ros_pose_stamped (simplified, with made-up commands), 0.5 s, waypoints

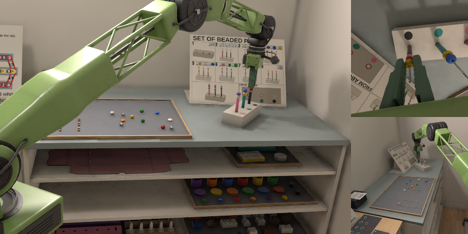R 1080 -340 111, 0 0 -100, -100 -5 0, 15. Base. Camera -543 -702 579, 86 36 -35, 41 -91 8
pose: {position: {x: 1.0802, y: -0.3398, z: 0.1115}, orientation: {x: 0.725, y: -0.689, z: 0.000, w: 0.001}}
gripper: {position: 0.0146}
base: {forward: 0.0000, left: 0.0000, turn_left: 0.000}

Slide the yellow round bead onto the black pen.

pose: {position: {x: 1.0802, y: -0.3399, z: 0.1113}, orientation: {x: 0.725, y: -0.689, z: 0.001, w: 0.001}}
gripper: {position: 0.0296}
